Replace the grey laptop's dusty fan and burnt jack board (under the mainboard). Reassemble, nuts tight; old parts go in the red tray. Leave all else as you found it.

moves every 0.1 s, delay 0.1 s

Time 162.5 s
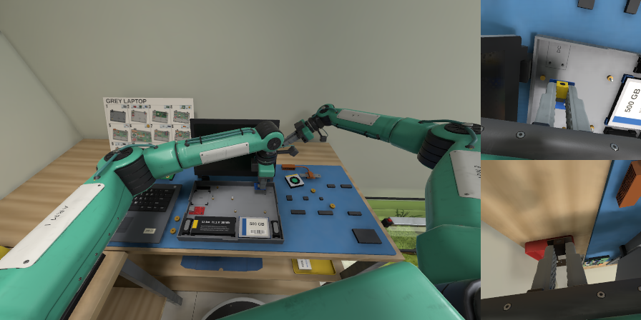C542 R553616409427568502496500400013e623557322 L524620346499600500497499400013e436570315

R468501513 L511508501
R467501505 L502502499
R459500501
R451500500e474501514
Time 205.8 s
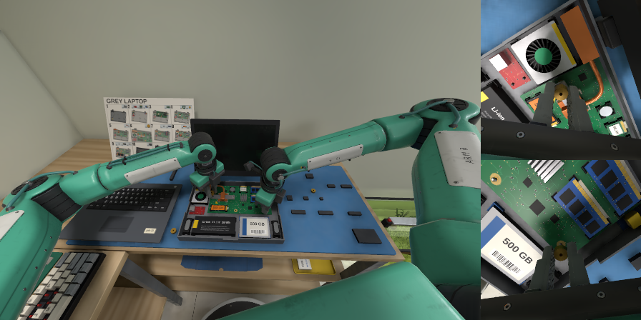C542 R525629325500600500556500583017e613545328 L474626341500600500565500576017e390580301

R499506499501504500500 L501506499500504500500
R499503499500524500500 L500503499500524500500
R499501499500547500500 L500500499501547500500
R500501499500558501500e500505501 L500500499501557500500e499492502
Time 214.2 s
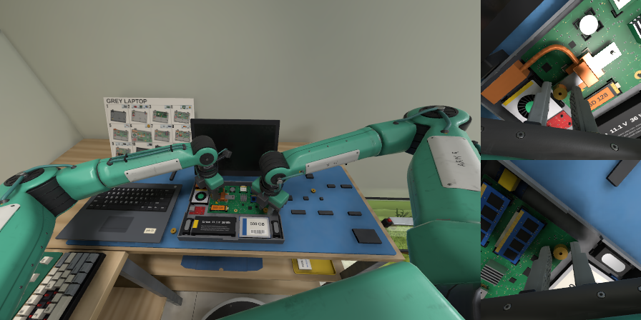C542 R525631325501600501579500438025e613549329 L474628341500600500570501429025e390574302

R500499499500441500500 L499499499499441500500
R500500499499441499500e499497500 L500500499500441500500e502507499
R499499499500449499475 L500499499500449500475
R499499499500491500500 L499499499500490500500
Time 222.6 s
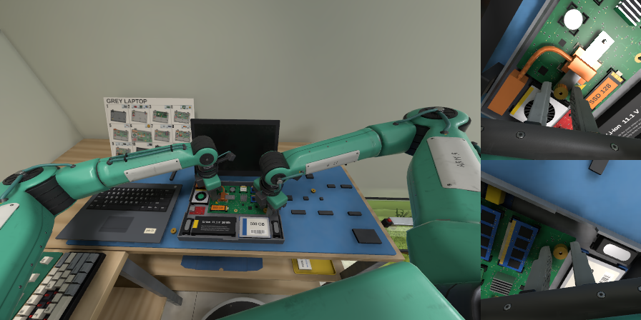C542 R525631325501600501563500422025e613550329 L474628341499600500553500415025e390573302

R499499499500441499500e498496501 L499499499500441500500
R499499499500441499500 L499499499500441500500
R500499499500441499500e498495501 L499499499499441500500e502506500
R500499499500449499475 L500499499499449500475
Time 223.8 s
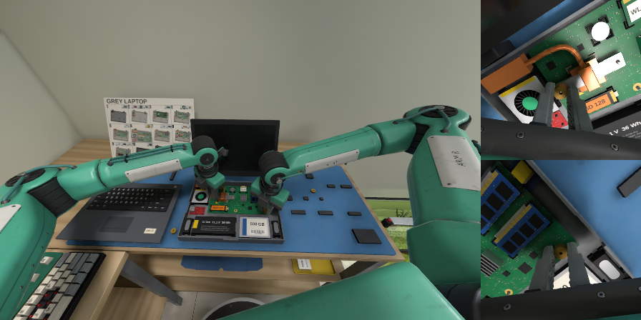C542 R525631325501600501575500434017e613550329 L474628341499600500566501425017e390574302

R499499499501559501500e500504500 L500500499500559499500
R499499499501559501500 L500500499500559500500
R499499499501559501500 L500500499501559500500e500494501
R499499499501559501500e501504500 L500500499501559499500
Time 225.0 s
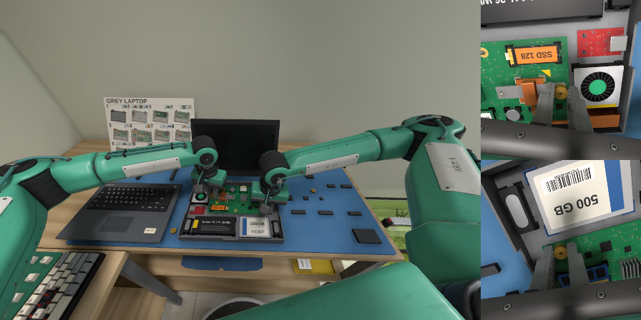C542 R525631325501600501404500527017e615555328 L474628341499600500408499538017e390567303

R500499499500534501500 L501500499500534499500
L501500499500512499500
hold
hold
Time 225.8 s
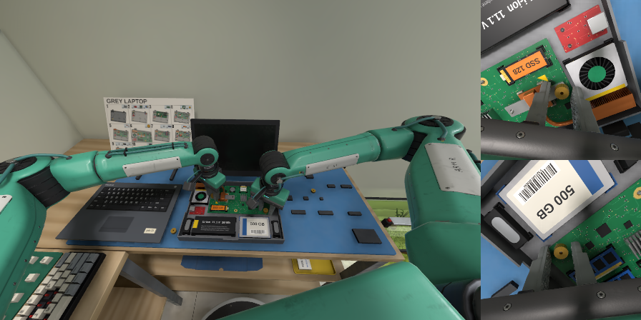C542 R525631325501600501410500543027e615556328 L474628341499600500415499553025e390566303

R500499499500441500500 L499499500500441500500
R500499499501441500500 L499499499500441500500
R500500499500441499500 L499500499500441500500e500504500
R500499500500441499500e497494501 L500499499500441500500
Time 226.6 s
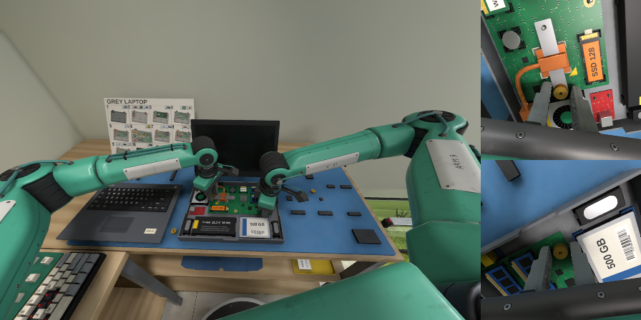C542 R525632325500600501477501403025e614553329 L474628341500600500467500406025e390571302

R499499499500441499500 L499499499499441500500
R499499499500450500475e498497500 L499499499499441500500e501504500
R500499499500491500500 L499499499500441500500
R500499499500535500500 L500499499500449500475
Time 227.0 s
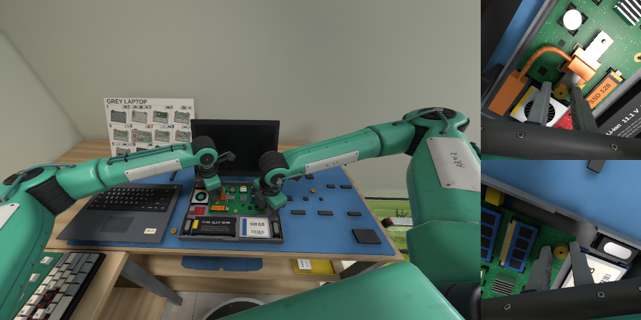C542 R525631325500600501558500418018e613550329 L474628341499600500552500415025e390573302

R500499499500555500500e499503501 L500499499500491500500
R500499499500559501500 L500500499500535500500
R500499499501559501500 L500500499501555500500
R500499499501559501500e499503500 L500500499501559500500
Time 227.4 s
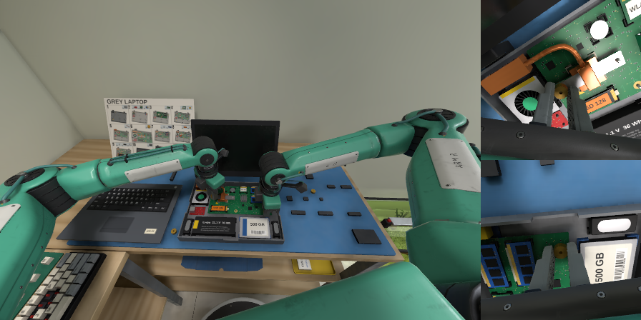C542 R525632325500600500493501400017e614552329 L474629341500600500566500425017e390574302

R500499499500559500500 L500500499500559500500
R500499499500558500500 L500500499500559500500
R500499499500558501500e500504500 L500500499500559499500e499494501
R500499499500559501500 L500500499501559499500
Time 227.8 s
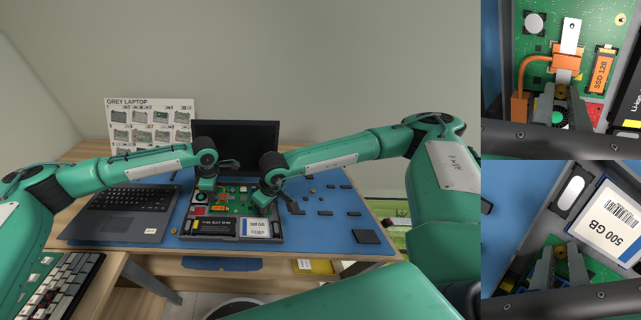C542 R525632325501600501418501442017e614554329 L474629341499600500482500402017e390572302

R500499499500559501500 L500500499501559499500
R499499499500559501500e501504500 L500500499501559500500
R499499499500559501500 L500500499501559500500
R499499499500551501510 L500500499501559499500e501494501
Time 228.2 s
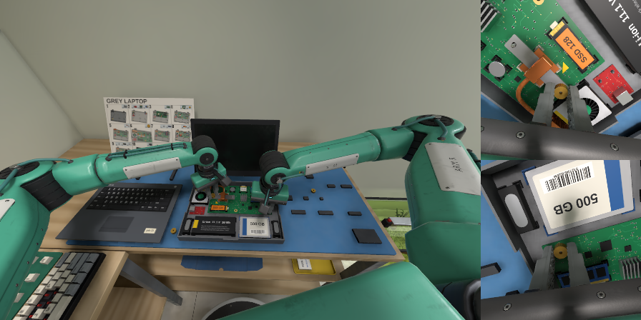C542 R525631325501600501404500528017e615555328 L474628341499600500412499452017e390569303

R499499499500509500508 L500499499500559499500
R499499499500465500500e498495501 L500499499500559499500
R500499499500445500500 L500499499500559499500
R500499498500441500500 L500499499501551499510
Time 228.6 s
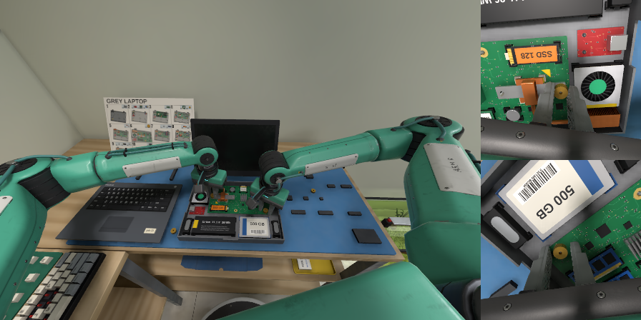C542 R525631325501600500410500543025e614555328 L474628341499600500408499539017e390567303

R500499498500441500500e499497500 L501499499500509499508
R499499499501441499500 L500499499500465500500e500502500
R499499500501441499500 L499499499500445500500
R500499499500441499500 L499499499500441500500
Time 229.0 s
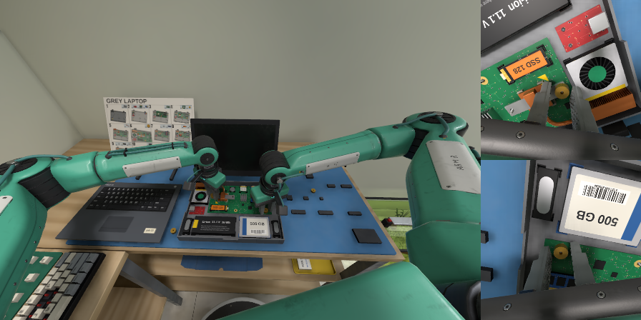C542 R525631325500600501410501456025e614553328 L474628341499600500415499553025e390567303

R500499499500442499500e499496500 L500500499500441500500e500505499
R500499499500442500500 L500500499500441500500
R499499499500441500500e499495500 L499499498499441500500e501503500
R500500499500441499500 L499499499499441500500
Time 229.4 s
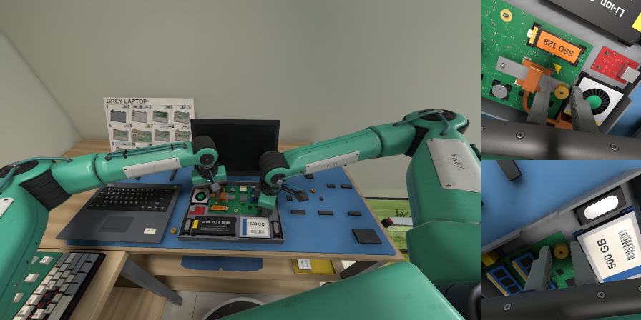C542 R525631325500600501477501403025e614552328 L474628341500600500405500467025e390569302

R500499499500441499500 L500499500500441501500
R499499499500449499475e499497501 L500500499500441501500
R499499499500491500500 L500499499500441500500e501504500
R499499499500535500500 L499499499500441500500
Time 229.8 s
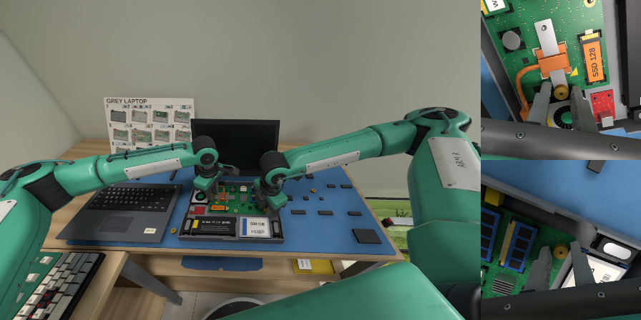C542 R525631325500600501558501419024e613550329 L474628341499600500466500406025e390571302

R499499499500555500500e501505501 L499499499500441500500
R499499499500559501500 L499500498499441500500
R499499499500560501500e501503500 L499499499499441500500e501505500
R499499499500559501500 L500499499500441500500
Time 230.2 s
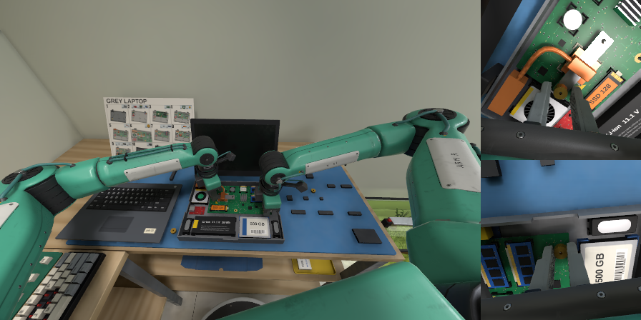C542 R525631325501600501494501400017e614552328 L474628341499600500553500415025e390573302

R499499499501559501500 L500499499500441500500
R500499499501559500500e499503501 L499499499500449500475
R500499499500560500500 L499499499500491500500
R500499499500560501500e499502500 L500499498500535500500
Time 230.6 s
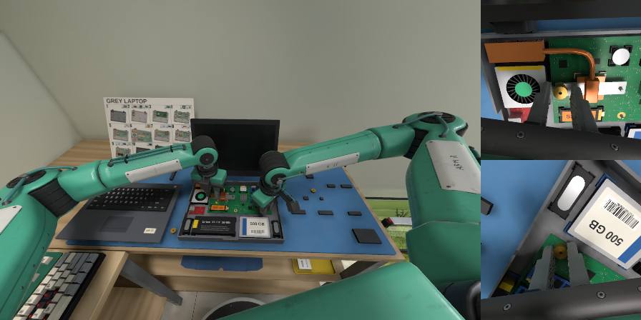C542 R525631325500600501418501442017e614554328 L474628341499600500599501484018e390576302

R500499498500560501500 L500499498500555500500
R499499499500555501500 L500499498500559499500
R499499499500534500500 L500499499500560499500e499494501
R499499499500513500500 L500499499500559500500
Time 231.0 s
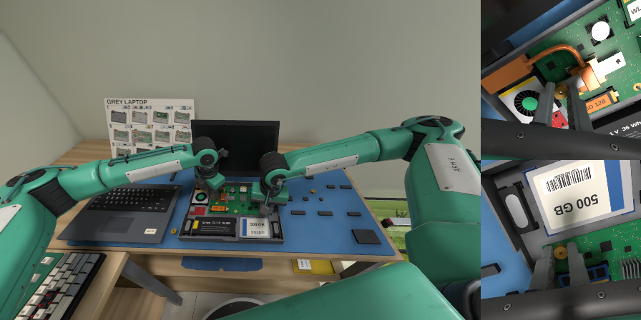C542 R525632325500600501403500525017e615556328 L474629341499600500566500425017e390574302

L500499499501559500500
L500499499501559499500e500493501
Re498496501 L500499499501559499500
L500499499501560500500
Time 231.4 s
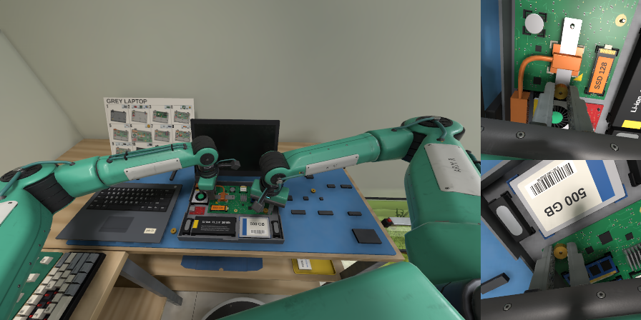C542 R525631325500600501407500536017e615556328 L474628341499600500483500401017e390570302

L500499499501560500500
L499499500500559500500
L499499500500559499500
L500499500501560499500
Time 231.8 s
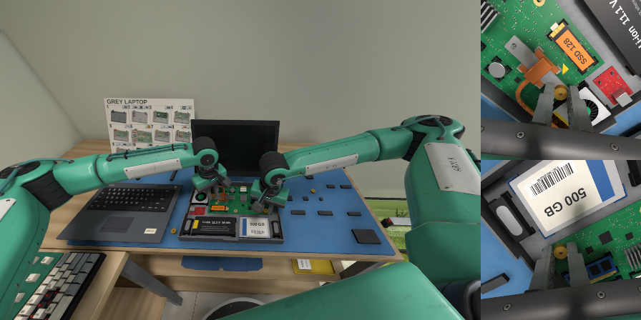C542 R525632325500600501407500536017e614555328 L474629341499600500413499451017e390569303

L500499499501560499500e501496501
L500499499501555499500
L500499499500535499500
hold
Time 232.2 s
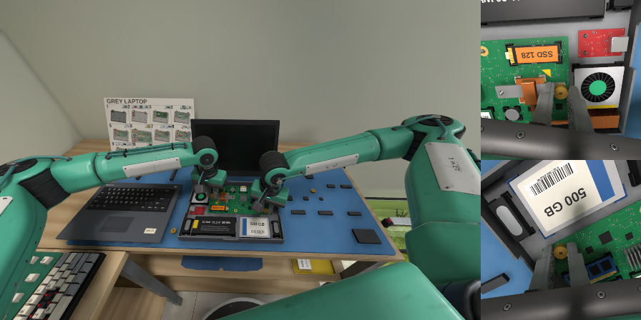C542 R525631325500600501407500536017e614555328 L474628341499600500406499535017e390567303

L500499499500502500500
hold
R499499499500504500500 L500499499501504500500
R499499499500522500500 L500499499501522500500
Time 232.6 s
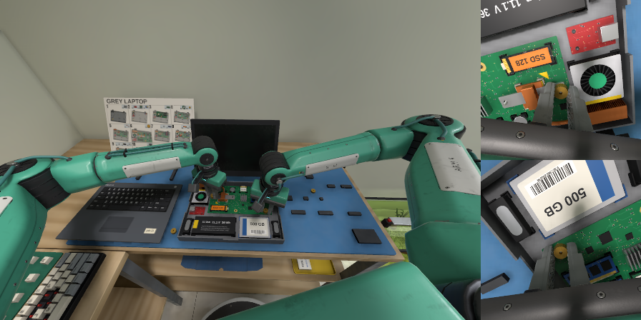C542 R525631325500600501407500536017e615555328 L474628341499600500411499545017e390567303

R499499499500538501500 L500499499500538499500e501496501
R499499499501529501500 L500499499500529499500
L500499498500511500500
R500499499500503500500
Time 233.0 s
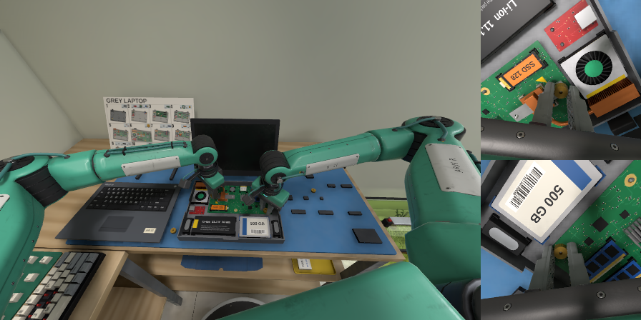C542 R525630325500600501426500567017e615556328 L474628341500600500434500575017e390565303

hold
R500499499500501500510 L500499498500500500510
L500499498500500500509
hold
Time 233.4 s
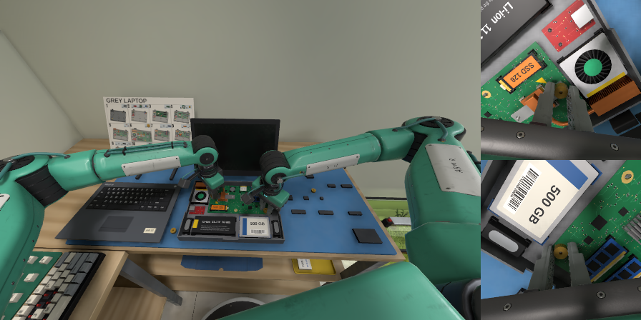C542 R525630325500600501427500569027e615556328 L474628341499600500435499576023e390565303

hold
hold
R499499499
R499497499 L499498499
R499486499 L499489499
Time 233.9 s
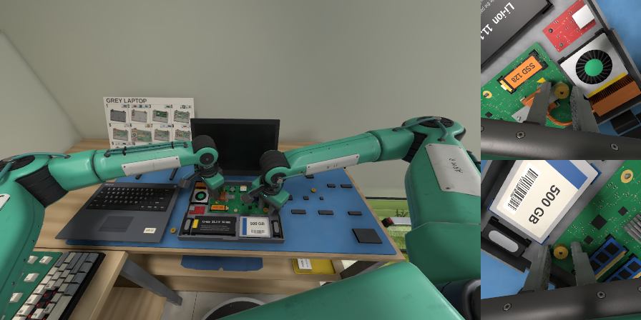C542 R525630325500600501428500569027e615556328 L474628341499600500435499576026e390565303

R500476499500499500500e502486498 L498481498500499500500
R502477500500496500500e503486497 L497482496500493500500
R505483501500492500500 L495488494500487500500
R506490502500487499500 L493494492500483500500
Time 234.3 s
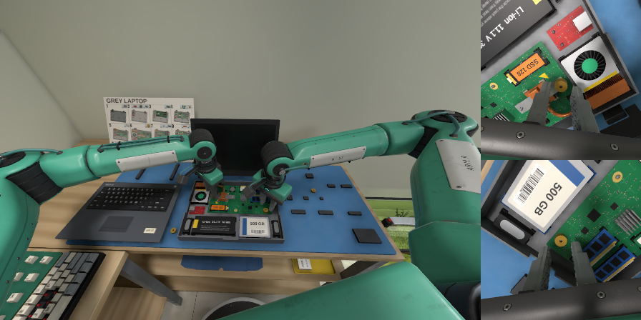C542 R525622325500600501425500566027e616552327 L474622340499600500430499571026e389562303

R507495502500481499500 L492497490500478500500
R509497504500475500500 L488498486500469500500
R512498505500469500500 L485498482499461500500
R517499506500460499500e515499489 L482498480499455500500
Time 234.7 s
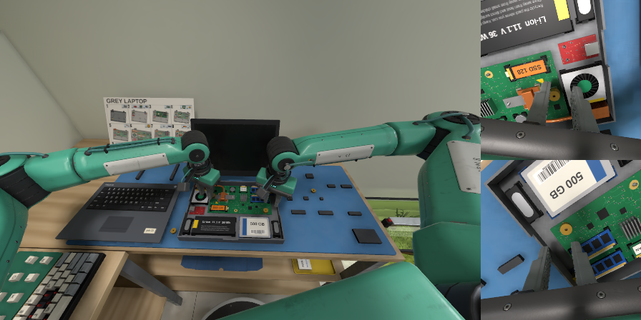C542 R529620327500600500408500539027e620551324 L469621335500600500408499538026e385562300

R520498508500453499500e518497486 L481498479500452500500
R521498509500450500500e518500485 L481497479500452500500e479498486
R521498509500449500500e519503484 L482497479499452500500
R521498509500449499500e515502486 L482498479499451500500
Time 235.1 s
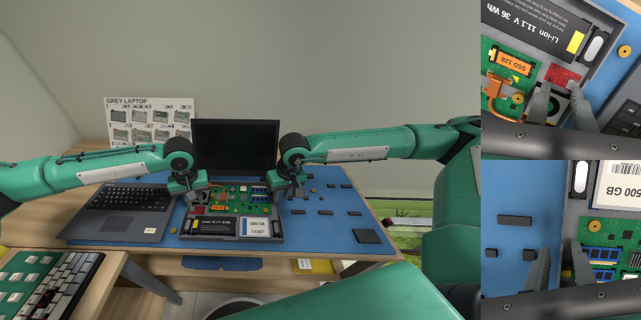C542 R538620331500600500405500469027e628551318 L461620326500600500405500468026e376563293

R521499509500449499500e514502486 L481499479499451501500
R521498509500449500500e516503484 L481498479499451501500
R522498509500449500500e515503484 L482498479500452500500
R522499509500449499500e512502486 L482503479500455500500
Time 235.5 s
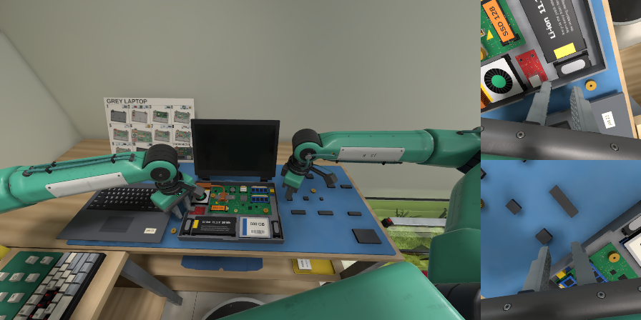C542 R548620335500600500453500412027e635553311 L453620317500600500452500412026e368562286

R521498509500449499500e512501486 L482509480499461500500
R521497510500449500500e511502486 L485515483499477500500
R521498509500449500500e511502486 L488517486
R521499509500450500500e511502486 L493512491
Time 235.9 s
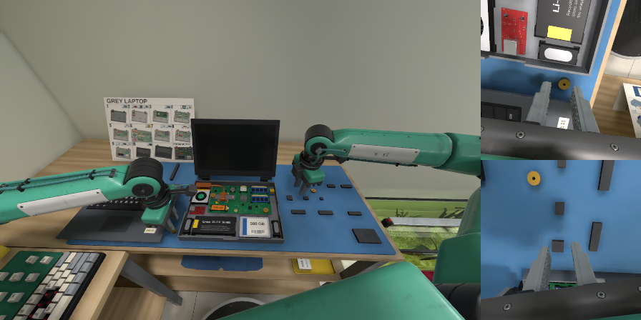C542 R557619340500600500528500404027e641553304 L446625310500600500496500400026e360565277

R521499509500449500500e508503488 L498504497500500500500
R521498509500449500500e508503488
R521500509500450500500e507501489
R521505508501454499500
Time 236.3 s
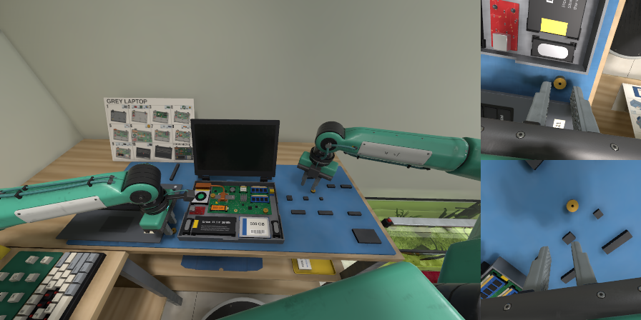C542 R567619344500600500587500451027e645554298 L445627309500600500496500400026e359566275

R520509509501460499500
R518516508500476500500
R515520506500492500500
R509513503
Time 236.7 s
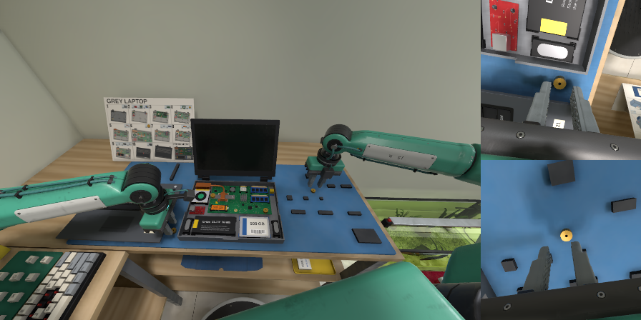C542 R575625348500600500600500496027e648556293 L445626309500600500496500400026e359566275

hold
hold
hold
hold
hold
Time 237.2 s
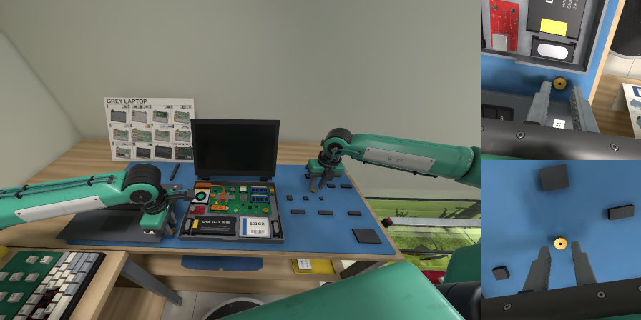C542 R577627349500600500600500496027e649557292 L445626309500600500496500400026e359566275

R499499498
hold
R499499499
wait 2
L499509499
L499518500
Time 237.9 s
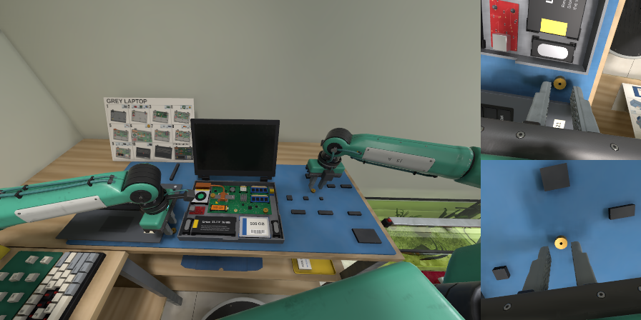C542 R577627349500600500600500496027e649557292 L445626309500600500496500400026e359566275

L499518500
L499512499
L499506499
L500501499500500500474
